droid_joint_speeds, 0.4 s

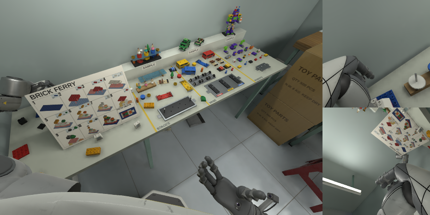R joints -43 20 -23 127 -39 62 -129, 228 -133 334, 13 28 95, 43 85 -31, 104, tips 9 -10 133, 25 112 135, 7 113 135, -11 113 131. L joints 37 88 -89 72 7 3 125, 558 713 85, 12 -19 -97, -85 -52 -1, 71, tips 9 9 133, 16 -111 135, 7 -47 80, -11 -44 71. Torso joints 809. Base. Camera 125 17 700, 59 11 -80, 19 -98 0

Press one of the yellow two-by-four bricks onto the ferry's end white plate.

[0.00, 0.00, 0.00, 0.00, 0.00, 0.00, 0.00, 0.00, 0.000, 0.000, 0.000, 0.000, 0.000, 0.000, 0.000, 0.000, 0.000, 0.000, 0.000, 0.000, 0.15, 0.12, -0.14, 0.07, -0.04, 0.12, -0.03, 0.39, 0.003, -0.020, 0.003, -0.003, 0.013, 0.002, 0.000, 0.000, 0.000, 0.000, 0.000, 0.000, 0.000, 0.000, 0.000, 0.000]
